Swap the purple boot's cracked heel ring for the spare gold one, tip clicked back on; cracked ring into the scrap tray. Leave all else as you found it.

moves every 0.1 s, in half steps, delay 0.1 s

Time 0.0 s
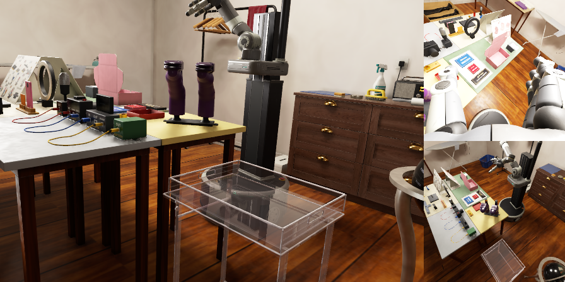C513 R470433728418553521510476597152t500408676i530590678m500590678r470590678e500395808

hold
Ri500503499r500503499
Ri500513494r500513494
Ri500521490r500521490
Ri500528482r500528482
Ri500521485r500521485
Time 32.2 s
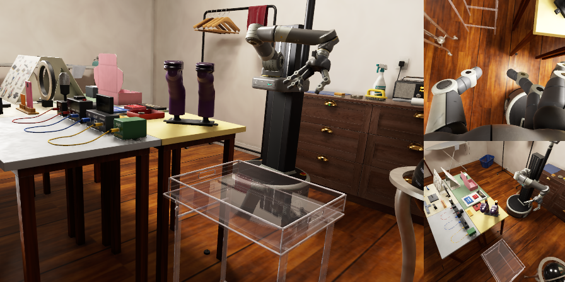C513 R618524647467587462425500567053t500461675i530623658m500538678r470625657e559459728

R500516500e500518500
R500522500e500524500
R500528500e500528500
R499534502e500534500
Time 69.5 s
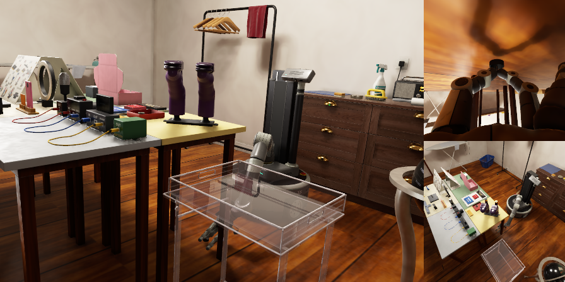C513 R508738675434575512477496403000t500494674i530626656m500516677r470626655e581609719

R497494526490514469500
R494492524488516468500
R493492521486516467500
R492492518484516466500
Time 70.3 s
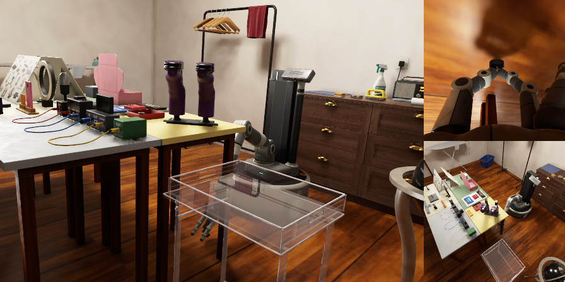C513 R506736684476597505453493412000t500494674i530626656m500516677r470626655e551595738

R491498511478514470500
R492500510478514470500
R492502510478514470500
R493502508475514470500
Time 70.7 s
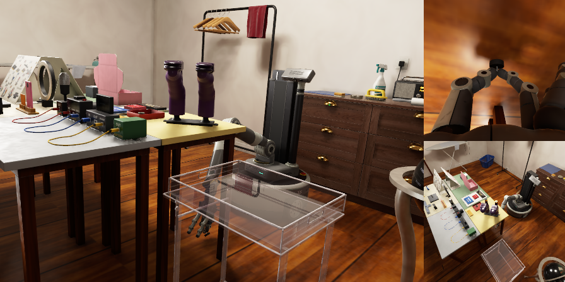C513 R505736686501599489441492420000t500494674i530626656m500516677r470626655e531596757

R492502507474516472500
R492504507474516472500
R493506505473514474500
R493506505472514476500
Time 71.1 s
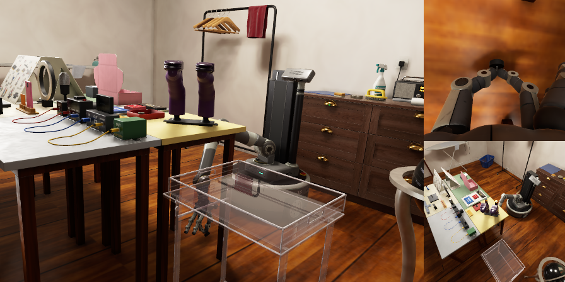C513 R504736687516595472432490428000t500494674i530626656m500516677r470626655e521601770

R495508504471514475500
R495508504470514476500
R494510503469514478500
R496512503469514478500
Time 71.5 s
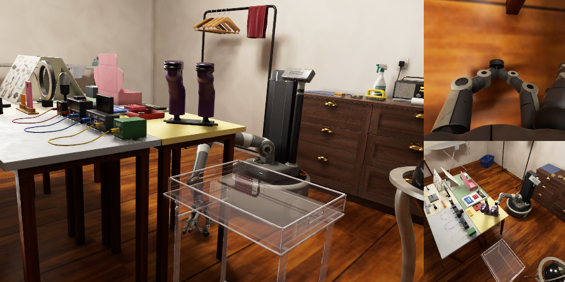C513 R503738687527583451423489437000t500494674i530626656m500516677r470626655e509614789

R496514503468514480500
R497512501467514482500
R497514501469514483500
R498516499468514484500
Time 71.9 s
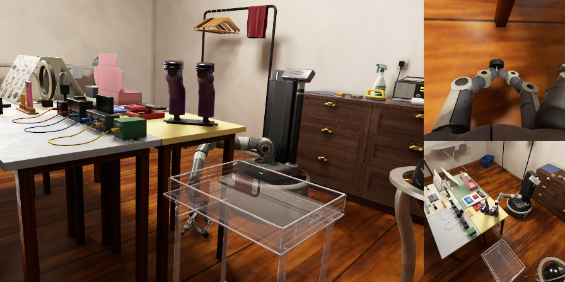C513 R503740687532562429414487450000t500494674i530626656m500516677r470626655e504640813

R498514499467514486500
R498514499467512486500
R499512497470510488500
R501512498478508490500
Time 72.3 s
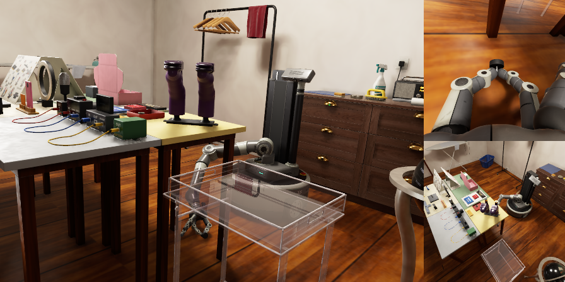C513 R502743686531543415410486460000t500494674i530626656m500516677r470626655e507659824

R501506498487506495500
hold
R500500500498502499500
hold
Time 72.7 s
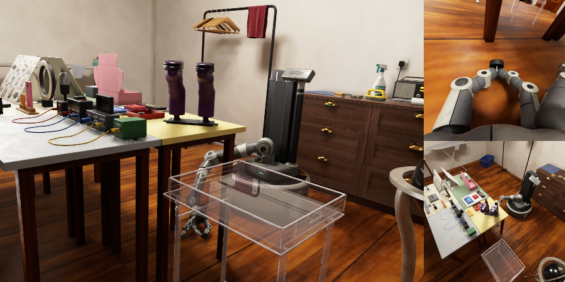C513 R502743685529534411408485465000t500494674i530626656m500516677r470626655e511672829

hold
R500506500
R501512503498498499500e498500492
R501514503
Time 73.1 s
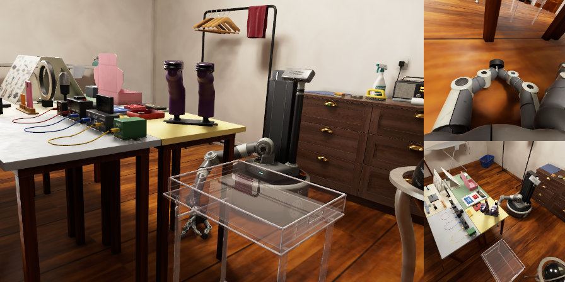C513 R502745686529534410408486464000t500494674i530626656m500516677r470626655e511672828

R498512499
R500510500e498498495
R500506500e497492494
R500504500
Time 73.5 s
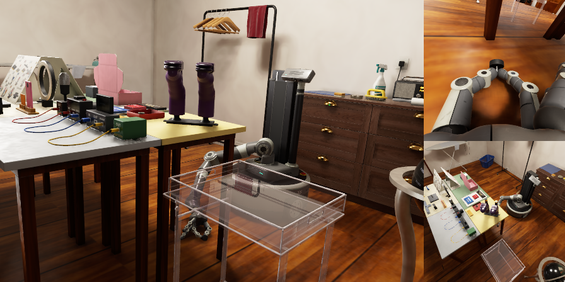C513 R502747686529533410408486464000t500494674i530626656m500516677r470626655e511672826

hold
R500500500
hold
Rt500495501m500504499
Rt500491502
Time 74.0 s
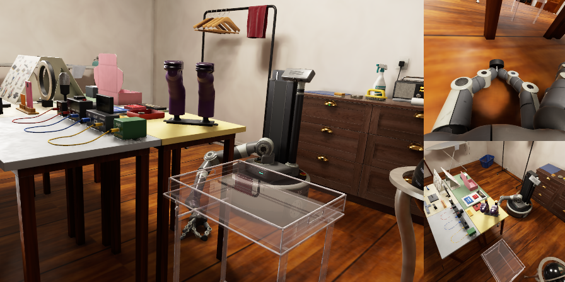C513 R502747686530533410408486464000t500494674i530626656m500516677r470626655e511672826

Rt500490502m500504499
Rm500506501
Rt500498500m500504501
Rm500502501
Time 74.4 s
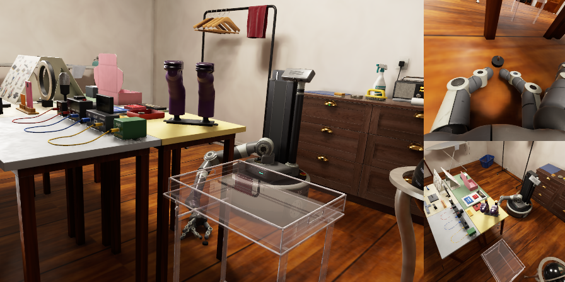C513 R502747686530533410408486464013t500485676i530626656m500522677r470626655e511672826

Rt500501500m500500501
hold
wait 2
R500492500502500501500
R499484502503498502500
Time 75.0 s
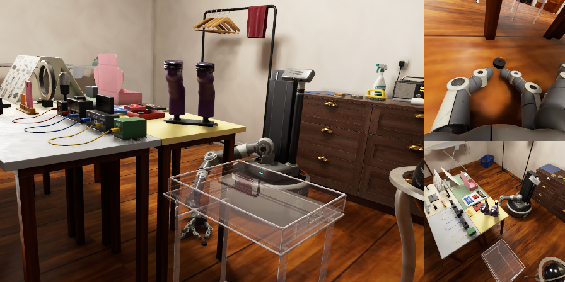C513 R502747686529534411408486464014t500486676i530626656m500523678r470626655e511671826

R498474503512496502500
R498466503523494504500
R496462503528494507500
R497466501527494508500
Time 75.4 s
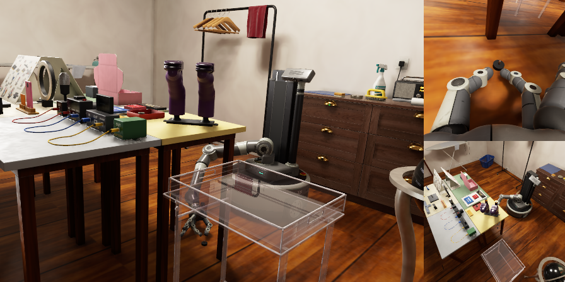C513 R502740687531547417409488459014t500486676i530626656m500523678r470626655e505652822

R500478500518494505500
hold
hold
hold
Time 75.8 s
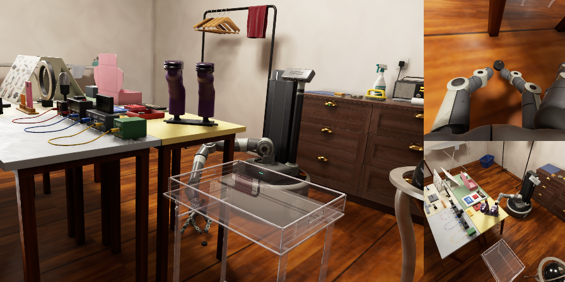C513 R502738687532554422411489456014t500486676i530626656m500523678r470626655e504643817

Rt500496502m500503501
Rt500481506m500519505
Rt500449508i500499501m500538505r500499501
Rt500433502m500556501
Rt500443497m500551496
Rt500461492m500534494r500499501
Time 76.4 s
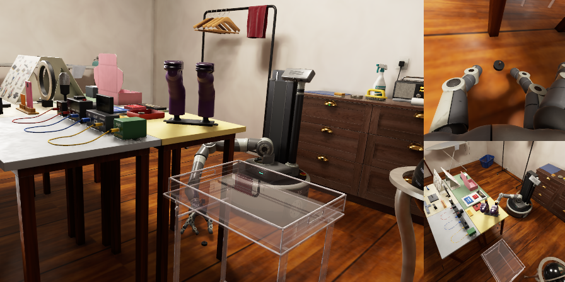C513 R502738687532554422411489456084t500448685i530625656m500556684r470625656e504643817

Rt500479493
Rt500489496m500506498
Rt500493497
R500500500503500502500t500505498m500492499
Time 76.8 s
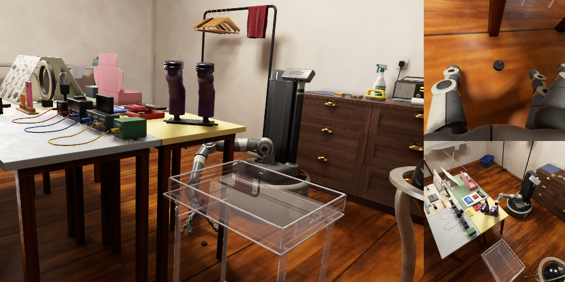C513 R502738687532554422411489456152t500411678i530625656m500589678r470625657e504643817

R500498500509496505500t500510499m500488500
R500494500517492507500m500489500
R501494498524490511500t500509499m500489500
R501492498528486515500t500508499m500489499
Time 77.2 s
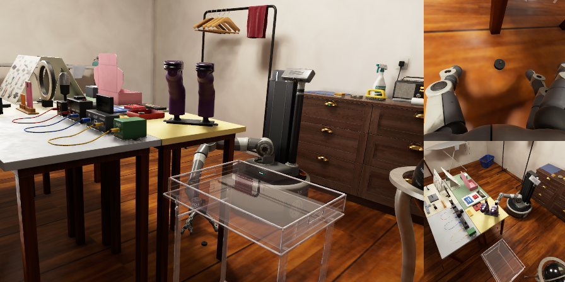C513 R502737687533562429413490452137t500419676i530625656m500578678r470625657e504632809

R503492499530486516500t500508500m500489500
R503492499529486518500t500507500m500489500
R504492500531486519500t500507500m500488500
R504492500530486521500t500507500m500488500
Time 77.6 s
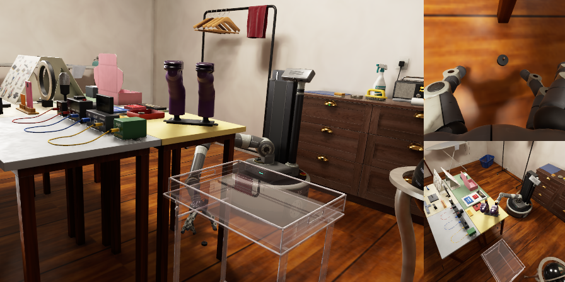C513 R502736687530579447420491441115t500427676i530625656m500565678r470625657e509614790

R504494500527484522500t500507500m500488500
R505496498527484522500t500508500m500488500
R506496497529486523500t500509500m500488500
R506496497528486524500t500509500m500488500
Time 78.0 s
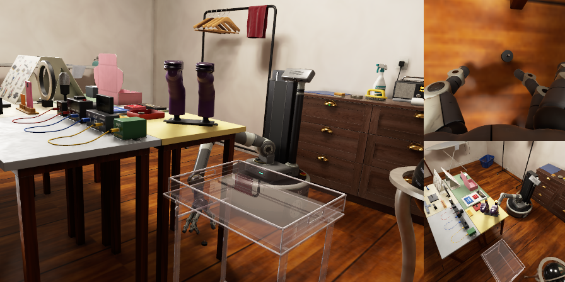C513 R503736688523591465428491432096t500434676i530625656m500553678r470625657e516604777

R506498497525486525500t500510500m500488500
R507500495523484524500t500510500m500488500
R510500494524484527500t500510500m500488500
R508502493524486527500t500509500m500488500
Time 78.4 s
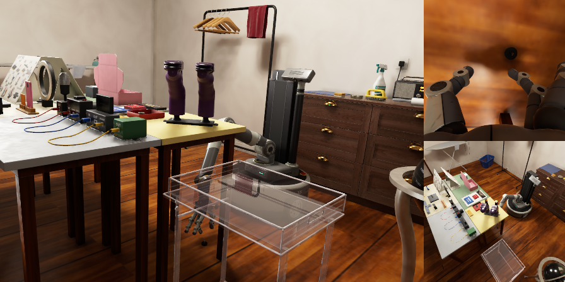C513 R504735688508598484437492423072t500444676i530625656m500539678r470625657e529596760

R508502490521486528500t500511500m500488500
R508506490521484528500t500512500m500495500
R509504487520484529500t500512500m500495500
R507506483519484531500t500513500
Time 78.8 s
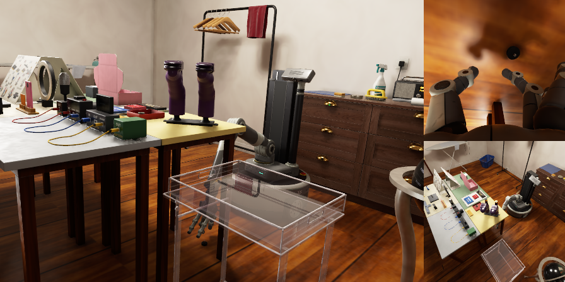C513 R505736686486599501449494414046t500457676i530625656m500526678r470625657e548594741

R508506482518484530500t500513499
R506508481518484530500
R505508478517484532500t500504498i500498502m500494498r500498501
R505510475515484531500t500503500i500500501m500500499r500501500
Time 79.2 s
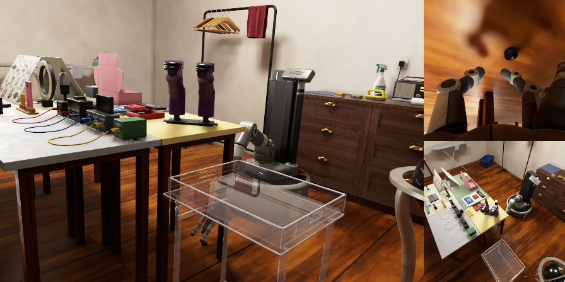C513 R505736682466594509459495409032t500468676i530625656m500524678r470625657e561596732

R506512473514484533500t500503500i500499501m500496499r500500501
R504512472512484532500t500508498i500495504m500490497r500497503e574548457
R505510471511486529500t500513496i500492507m500481493r500493506
R501508478509488525500t500501500i500503497m500502501r500499500
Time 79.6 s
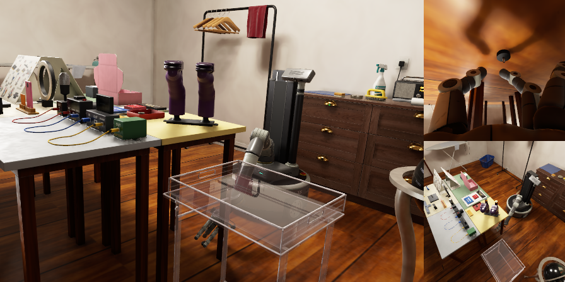C513 R506738676444582513472496404024t500472675i530622659m500519677r470625657e578605721

R503508481505490519500t500498502i500504497m500511504r500505496
R501506489504494514500i500505496m500515505r500510491
R500502496i500505496
Rr500505496
